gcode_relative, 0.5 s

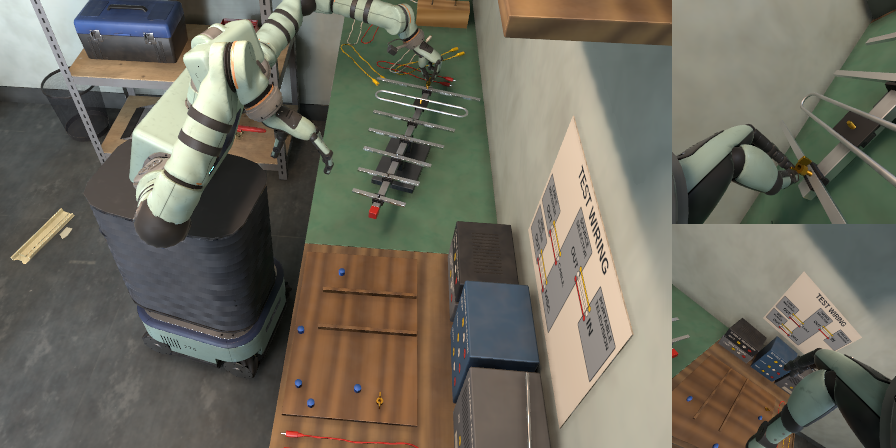R 484 -265 453, 0 0 -100, 100 0 0, 81, tips 13 -10 103, 18 89 104, 3 90 105. L 598 506 131, 9 3 -100, -100 3 -9, 0, tips 13 -34 104, 14 -44 105, 5 -38 53. Base. Camera 767 -949 1134, -20 62 -76, 95 30 -1

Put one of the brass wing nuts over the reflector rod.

T2 G91 G1 X-0.6 Y0.3 Z-5.8 A0.2 B0.3 C0.0 S0.0
